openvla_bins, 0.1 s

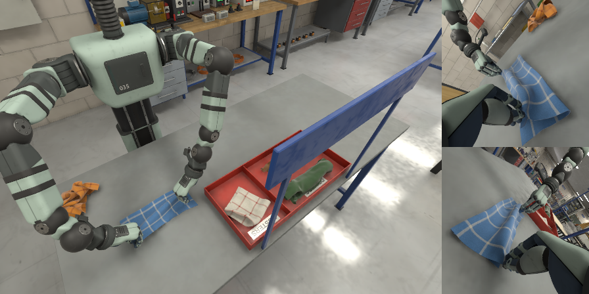R -283 302 730, 1 69 72, 85 -39 37, 0, tips 14 30 106, 18 42 105, 4 42 107, -11 38 102. L -138 187 839, 1 70 72, 68 -53 51, 0, tips 12 -38 104, 20 -46 107, 4 -33 103, -10 -38 102. Base. Camera 770, -1 -69 -72

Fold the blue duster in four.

126 123 127 128 128 128 0 128 128 128 128 128 128 128 128 128 128 128 128 126 124 127 128 128 128 0 128 128 128 128 128 128 128 128 128 128 128 128 128 128 128
